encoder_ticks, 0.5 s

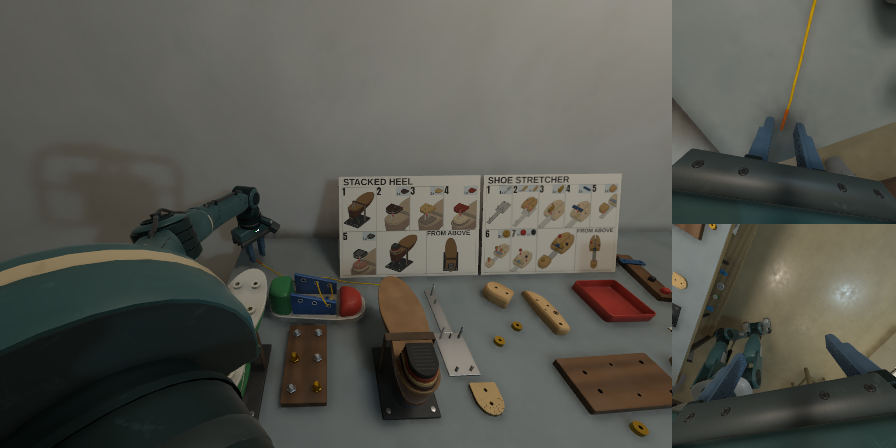R joints 28 128 -10 121 130 -91 18, 269 -398 401, 0 0 -100, 0 -100 0, 110. L joints 40 64 -39 38 74 -77 -116, 390 678 30, -1 1 -100, -99 -12 1, 28. Torso joints 441. Base. Head 43 34. Camera 94 61 587, 60 56 -57, 68 -73 0
2369,3506,1929,3420,3526,1014,2250,110,2503,2774,1600,2485,2890,1173,728,28,441,0,0,2048,2536,2439

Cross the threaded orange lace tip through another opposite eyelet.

2369,3506,1930,3420,3526,1014,2250,110,2453,2802,1621,2582,2902,1168,794,28,441,0,0,2048,2536,2439
